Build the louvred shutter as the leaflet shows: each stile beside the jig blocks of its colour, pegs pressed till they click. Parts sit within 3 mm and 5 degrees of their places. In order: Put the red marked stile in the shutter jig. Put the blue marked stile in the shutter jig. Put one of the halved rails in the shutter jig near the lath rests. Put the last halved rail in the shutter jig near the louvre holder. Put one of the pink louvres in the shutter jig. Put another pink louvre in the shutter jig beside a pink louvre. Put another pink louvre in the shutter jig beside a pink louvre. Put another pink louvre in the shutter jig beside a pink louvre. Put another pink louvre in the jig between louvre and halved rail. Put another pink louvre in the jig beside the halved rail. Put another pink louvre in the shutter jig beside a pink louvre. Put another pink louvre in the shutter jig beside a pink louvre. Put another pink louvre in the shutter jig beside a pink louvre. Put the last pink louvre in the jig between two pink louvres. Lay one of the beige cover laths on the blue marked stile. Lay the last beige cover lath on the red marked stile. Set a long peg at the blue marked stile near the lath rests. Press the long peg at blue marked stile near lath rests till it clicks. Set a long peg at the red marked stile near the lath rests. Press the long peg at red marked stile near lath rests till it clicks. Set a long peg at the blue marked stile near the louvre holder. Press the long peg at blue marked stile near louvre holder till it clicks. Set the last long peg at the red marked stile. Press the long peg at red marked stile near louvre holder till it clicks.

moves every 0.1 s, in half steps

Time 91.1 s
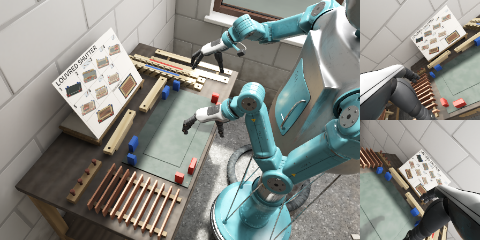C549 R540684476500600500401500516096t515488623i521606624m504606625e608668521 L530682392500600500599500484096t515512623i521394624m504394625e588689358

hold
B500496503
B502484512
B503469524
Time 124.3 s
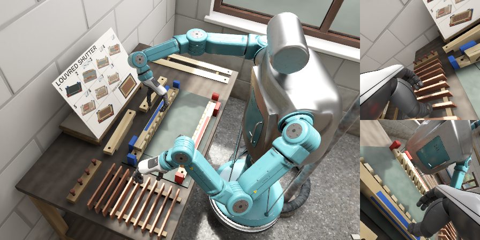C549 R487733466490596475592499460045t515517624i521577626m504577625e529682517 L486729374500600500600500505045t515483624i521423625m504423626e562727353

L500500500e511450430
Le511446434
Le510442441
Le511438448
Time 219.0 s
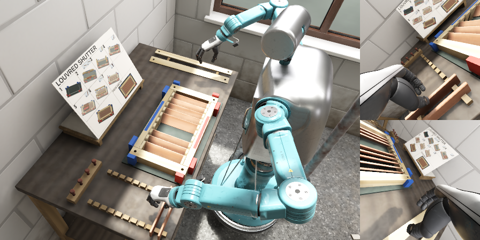C549 R550729547500600500401500486049t515514624i521579626m504579625e636676590 L497740355500600500593500462015t515468625i521438625m504438626e585670328

L499536502
L499538502t500497500i500503500m500504500
L500532500499500502500t500494500i500505500m500506500
L500522500
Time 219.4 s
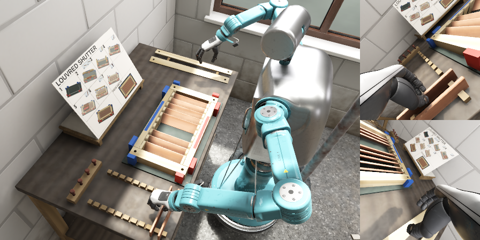C549 R550729547500600500401500486049t515514624i521579626m504579625e636676590 L497748355500600500593500462008t515465625i521442625m504442626e582671328

L500512500t500495500i500505500m500506499
Lt500495500i500505500m500506499
Lt500500499i500506500m500501500
Lt500493498i500503499m500502499
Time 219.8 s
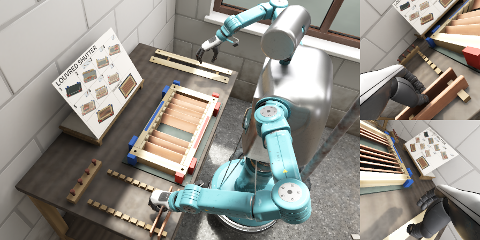C549 R550729547500600500401500486049t515514624i521579626m504579625e636676590 L497749355499600500593501462004t515464625i521445626m504445626e582671328

Lt501486495i500506497m500503498
L500492500t502481493i499508495m500505497
L500476500
L501452503498502499500i499511496m500507497e518500500
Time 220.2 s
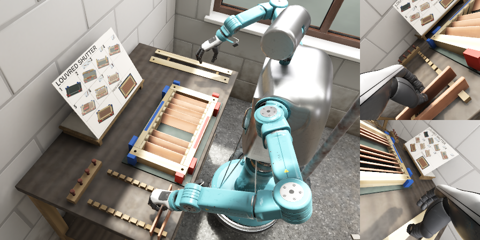C549 R550729547500600500401500486049t515514624i521579626m504579625e636676590 L497746355500600500592500462002t515461624i520444625m504444626e583671328

L500426509499504497500
L504420533496514494500t501485495
L509432570493528486500
L513458603489542481500
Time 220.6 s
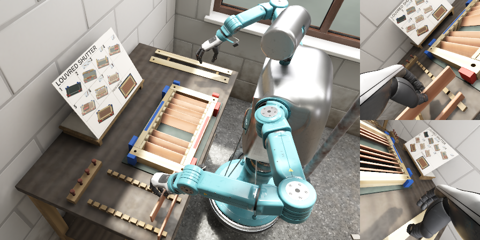C549 R550729547500600500401500486049t515514624i521579626m504579625e636676590 L499731365506600496586493450001t515462624i521445626m504445625e583670328

L516484625486552478500
L518500635482558478500
L519504637479558479500
L521504638478558481500
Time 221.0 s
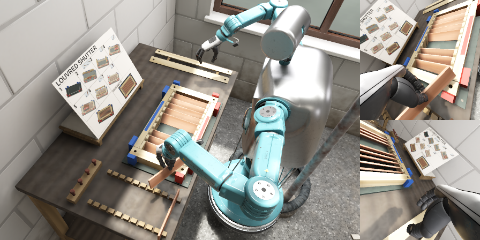C549 R550729547500600500401500486049t515514624i521579626m504579625e635676590 L502731388515597480561475425001t515462624i521445626m504445625e562675331

L523506639477556483500
L524506637476556486500e355554597
L524504637474558490500e361544620
L525504638472558493500e373532643
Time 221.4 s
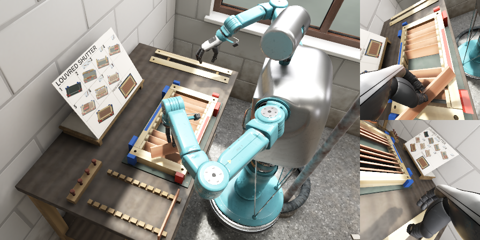C549 R550729547500600500401500486049t515514624i521579626m504579625e635676590 L508732419510589455519454413001t515462624i521445626m504445625e533686350

L527506639471558495500e390528663
L527506639471558500500e411514675
L529506640472558502500e433494679
L529512626473554505500e459480666
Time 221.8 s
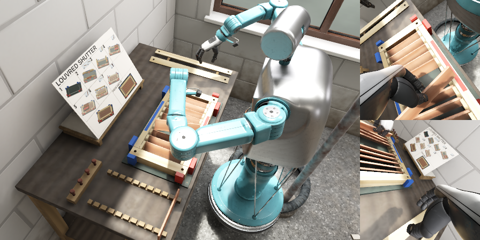C549 R550729547500600500401500486049t515514624i521579626m504579625e635676590 L512733447488577437485436425001t515462624i521445626m504445625e514689384

L525526607478548505500e481484644
L515534567487534505500e495486590
L501536521e498492528
L493524492
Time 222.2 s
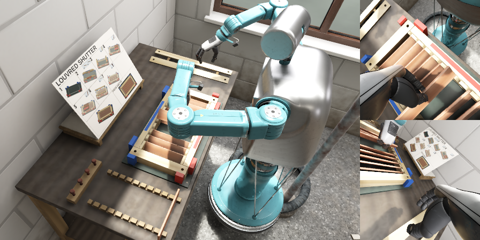C549 R550729547500600500401500486049t515514624i521579626m504579625e635676590 L514739457473570434473429435001t515462624i521445626m504445625e511686404

L496514489
L500502496500500500500
hold
L500500500
hold
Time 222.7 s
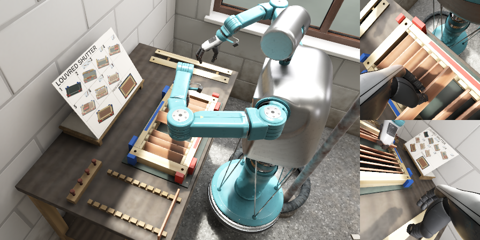C549 R550729547500600500401500486049t515514624i521579626m504579625e636676590 L513740456473570434473429435001t515462624i521445626m504445625e511686403

L499502497502504496500
L498504495503506495500
L498508490503506495500
L497510488503506495500
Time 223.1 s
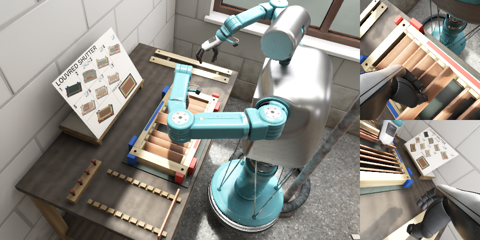C549 R550729547500600500401500486049t515514624i521579626m504579625e636676590 L513741455473572436469431435002t515462624i521445626m504445626e511687401

L493514486
L492516483
L492522481
L491524476
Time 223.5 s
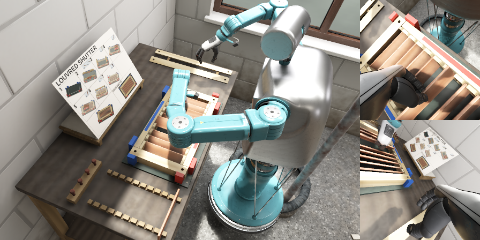C549 R550729547500600500401500486049t515514624i521579626m504579625e636676590 L511745451473573437467432435001t515462624i521445626m504445625e511689397

L490526475
L490526475
L492522481
L494516484
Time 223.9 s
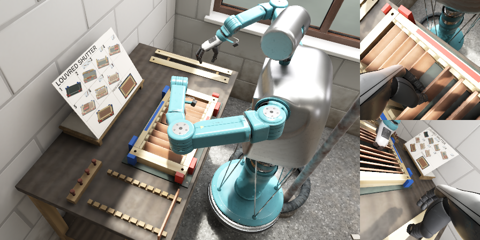C549 R550729547500600500401500486049t515514624i521579626m504579625e636676590 L510749447473573437467432435001t515462624i521445626m504445625e512691393

hold
hold
L500500500
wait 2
Lt500492498i500506498m500503499
L500498500t500499500i500501500m500501500
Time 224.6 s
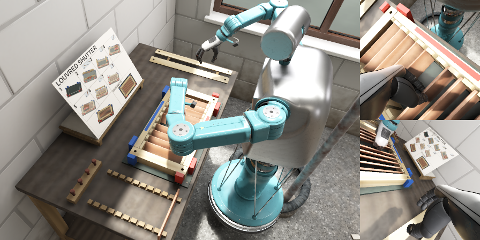C549 R550729547500600500401500486049t515514624i521579626m504579625e636676590 L509750446473573437467432435002t515462625i521445626m504445626e512692391

L500496500t500501500i500499500m500499500
L499494502t500501500i500498500m500498500
L499494502t500502499i500498499m500498499
L501492503t500503499i500498499m500497499
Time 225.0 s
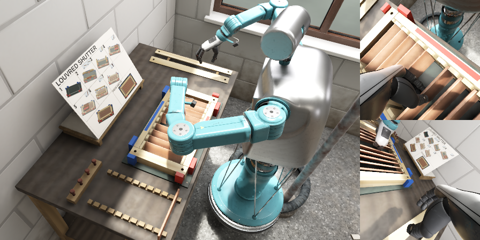C549 R550729547500600500401500486049t515514624i521579626m504579625e636676590 L509749446473573437467432435007t515464625i521442626m504442626e512691392

L505486509t500504499i500496499m500495499
L508472517t500502500i500497500m501497500
L508446511503496499500t500503500i500497500m500497500
L506428492505486498500i500499500m500499500
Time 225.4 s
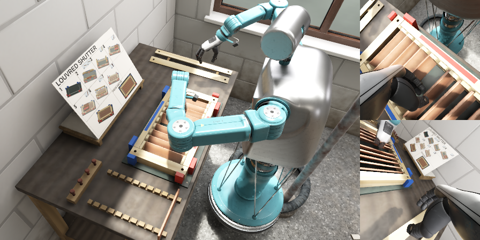C549 R550729547500600500401500486049t515514624i521579626m504579625e636676590 L511741448474574438468433433014t515468624i521438625m504438625e512689393

L497446445513468495500t500501500e513472420
L489478397521450492500e536488362
L484498371527440495500e563496330
L484504366528438498500
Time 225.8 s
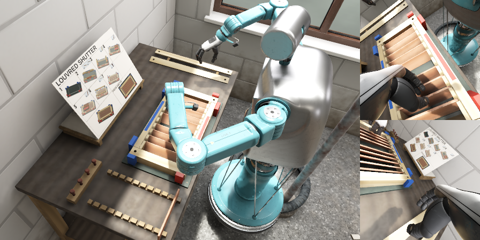C549 R550729547500600500401500486049t515514624i521579626m504579625e636676590 L509737428498584445493445416015t515468624i521438625m504438625e519685369

L487502368528438502500
L488502366527438504500
L489504364526438506500
L489504364526438510500
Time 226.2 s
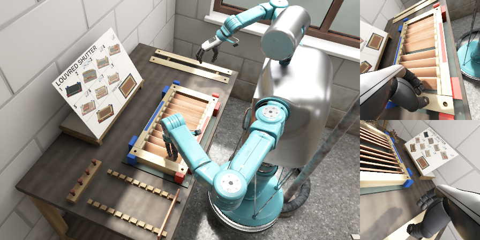C549 R550729547500600500401500486049t515514624i521579626m504579625e636676590 L508738401515593467533463413015t515468624i521438625m504438625e544682340

L489502364524438514500
L492504363523440517500
L491504365520438518500e633472468
L493504366517440519500e622484480
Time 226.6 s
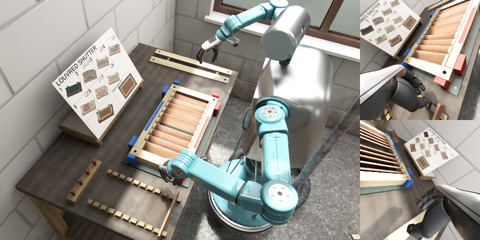C549 R550729547500600500401500486049t515514624i521579626m504579625e636676590 L506739374513599489572483432015t515468624i521438625m504438625e574675328

L494504373517442521500
L497504386512448521500
L497504417508460517500
L497502445504474511500
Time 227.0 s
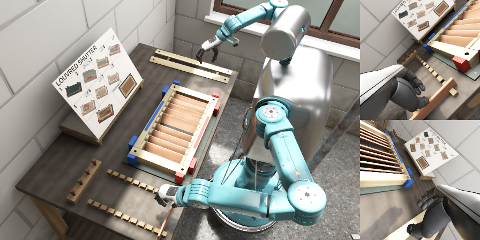C549 R550729547500600500401500486049t515514624i521579626m504579625e636676590 L504739355503600499590497457015t515468624i521438625m504438625e591673327

L499502475502488505500
L500500491499496502500
hold
hold
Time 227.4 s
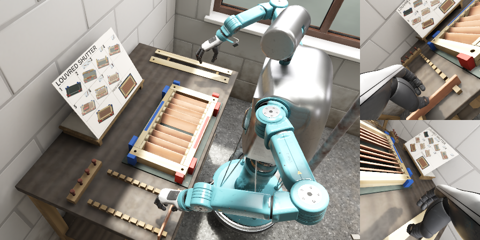C549 R550729547500600500401500486049t515514624i521579626m504579625e636676590 L504740352500600500593500462015t515468624i521438625m504438625e593673328

L500514500
L500526500
L500536500502500501500
L500538500t500498500i500502500m500503500e492512498
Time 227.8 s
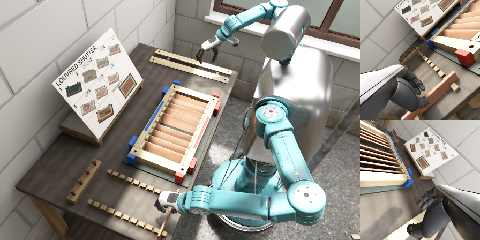C549 R550729547500600500401500486049t515514624i521579626m504579625e636676590 L504745352500600501593500462015t515468624i521438625m504438625e592673327

L502534501t500496500i500504500m500505500e489512499
L502524501i500504500e494506499
L500512500t500496500i500505500m500505500
Lt500496500i500505500m500505500
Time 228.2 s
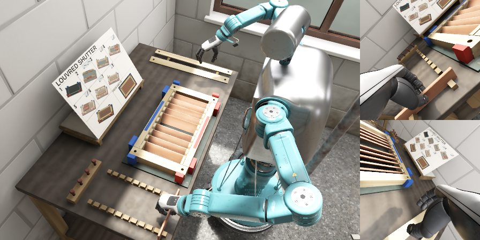C549 R550729547500600500401500486049t515514624i521579626m504579625e636676590 L504749352500600501593500462006t515464624i521443625m504443625e591675327

Li500505500m500505500
Lt500501500i500505500m501500500
Lt500496499i500502499m501501499
L500494500t501489496i500505497m500503498
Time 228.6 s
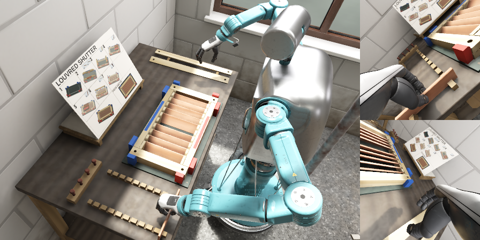C549 R550729547500600500401500486049t515514624i521579626m504579625e636676590 L504749352500600501593500462004t515465625i521446626m504445625e591675327

L500478500t502483494i499508496m500505497
L501454503500502500500
L501428507499504497500m500506498
L503420530496512494500i500509496
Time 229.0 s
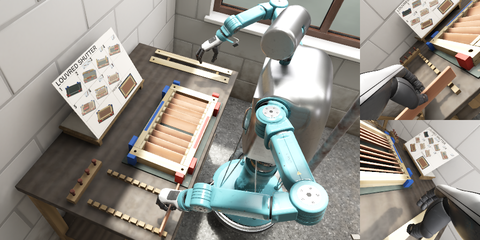C549 R550729547500600500401500486049t515514624i521579626m504579625e636676590 L504740352500600500592500461002t515462624i520445625m504445625e593673327

L505432564494524488500t501486495i500510496e478494499
L508456599491538482500m501505497e448500498
L509480621487546481500e419508499
L513498632485550480500
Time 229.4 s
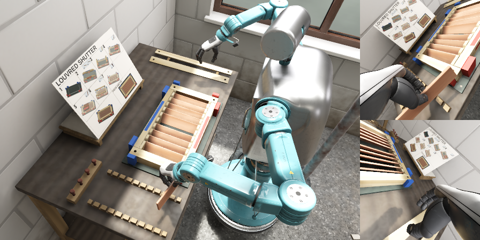C549 R550729547500600500401500486049t515514624i521579626m504579625e635676590 L507730374511599490577485437002t515462624i521445625m504445625e584673327

L513504637483550481500
L514506635482552483500
L513504637481552484500
L515504636480552486500
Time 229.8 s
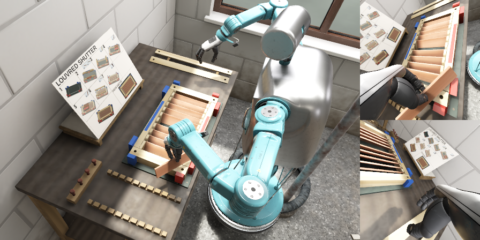C549 R550729547500600500401500486049t515514624i521579626m504579625e635676590 L510731401516594471546467418002t515462624i521445625m504445625e556678333

L517504637478550490500
L517504637477550492500e356536622
L516504638477552493500e368524643
L519504637475552497500e387516659
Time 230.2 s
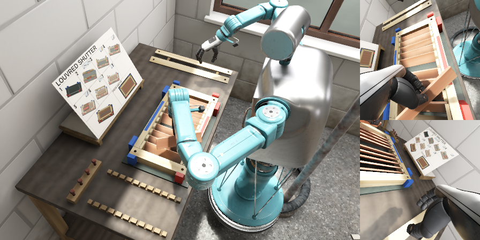C549 R550729547500600500401500486049t515514624i521579626m504579625e635676590 L513732428508587451513451414002t515462624i521445625m504445625e526686357

L522504636474552499500e410510672
L522504636475552501500
L522504636476552504500
L521514625478548505500
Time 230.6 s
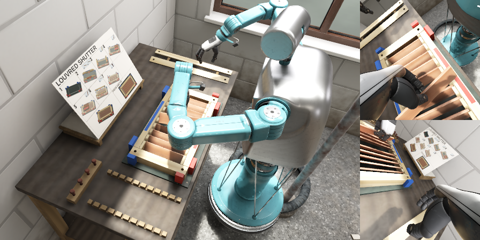C549 R550729547500600500401500486049t515514624i521579626m504579625e635676590 L516732455486576437483435426002t515462624i521445625m504445625e512687394

L517526603482542505500e499486639
L510534562487528505500e505484584
L500534518496514503500e502494528
L495526491
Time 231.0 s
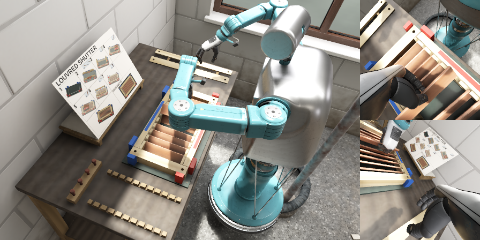C549 R550729547500600500401500486049t515514624i521579626m504579625e635676590 L517738466473570434473429435002t515462624i521445625m504445625e512685413

hold
L499502497
L500500500500500500500
hold
hold
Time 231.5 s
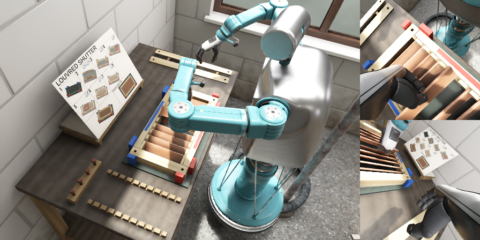C549 R550729547500600500401500486049t515514624i521579626m504579625e636676590 L517740465473571435473429435002t515462624i521445625m504445625e512686411

hold
L499504497503502499500
L497506492504504497500
L496510489504504497500
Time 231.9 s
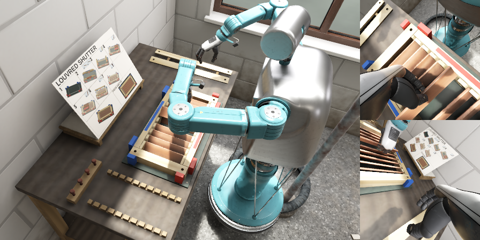C549 R550729547500600500401500486049t515514624i521579626m504579625e636676590 L516740464473572436471431434002t515462624i521445625m504445625e511687410

L495514487
L493516486
L493514486
L494512488
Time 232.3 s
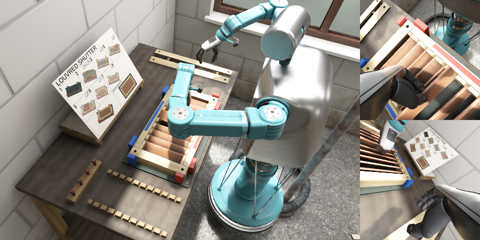C549 R550729547500600500401500486049t515514624i521579626m504579625e636676590 L515744461473573437470431434002t515462624i521445625m504445625e511688407

L496510489
hold
hold
L500500500
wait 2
Lt500493498i499505499m500503499
